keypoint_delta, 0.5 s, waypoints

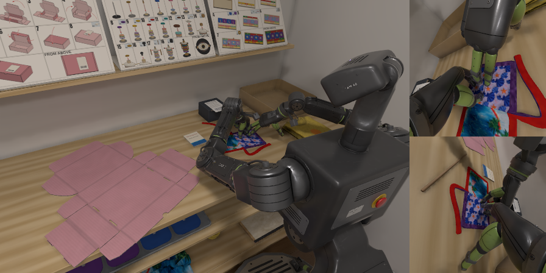R 305 676 1004, 8 97 24, -99 6 11, 96, tips 16 -28 116, 23 125 115, 4 132 118, -10 38 59, -21 38 55. L 196 699 1027, -3 100 -4, -55 -4 -83, 26, tips 15 -39 124, 21 -80 125, 4 -80 125, -10 -38 58, -21 -38 55. Base. Camera 1466, 1 57 82, 100 -2 0

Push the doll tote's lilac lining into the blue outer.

R490529502501500497501500500t500500500i500502499m500500501r500500500l501499501 L501503500496500494501501502t500500500i500500500m500500501r500500500l501501501 B500500500
